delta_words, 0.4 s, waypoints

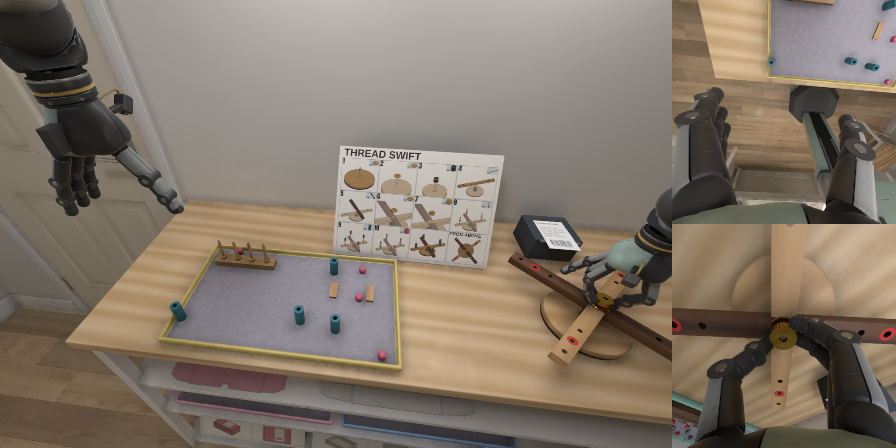R 568 518 387, 0 100 0, -71 0 71, 21, tips 0 -20 144, 23 15 145, 0 19 147, -23 81 144. L -317 259 369, 0 100 0, 99 0 -11, 126, tips 0 76 145, 23 -74 147, 0 -74 147, -23 -74 147. Base. Camera 614, 0 64 77, 100 0 0

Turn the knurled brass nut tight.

R right 1 near 7 tipnear 1 cw 48 close 15t500510497i500496499m500490497r500500500 L right 0 tipaway 0 B500500500
